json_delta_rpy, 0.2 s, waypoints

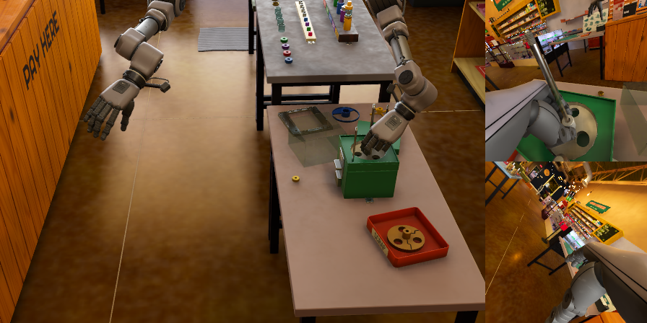R 685 -274 284, 31 -29 -90, 92 -15 37, 96, tips 15 -12 123, 26 105 124, 5 106 125, -16 106 122, -40 102 103. L 399 411 137, -14 -32 -94, -87 50 -4, 19, tips 14 -29 124, 22 -64 125, 5 -62 125, -12 -43 56, -28 -41 51. Base. Camera 1970 385 1179, -79 -18 -58, -22 98 -1

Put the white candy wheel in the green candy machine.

{"right": {"position": {"x": -0.1, "y": 0.3, "z": -0.1}, "thumb": {"thumb_x": -0.1, "thumb_y": 0.1, "thumb_z": 0.0}}, "left": {"position": {"x": -0.1, "y": 0.1, "z": 0.1}, "grip": 0.27, "thumb": {"thumb_x": 0.0, "thumb_y": 4.5, "thumb_z": 0.0}, "index": {"index_x": 0.5, "index_y": -5.0, "index_z": 0.0}, "middle": {"middle_x": 0.0, "middle_y": -5.5, "middle_z": 0.0}, "ring": {"ring_x": 0.0, "ring_y": 0.5, "ring_z": 1.5}, "little": {"little_x": 0.0, "little_y": 0.5, "little_z": 1.0}}, "base": {"forward": 0.1, "left": 0.0, "turn_left": 0.0}}
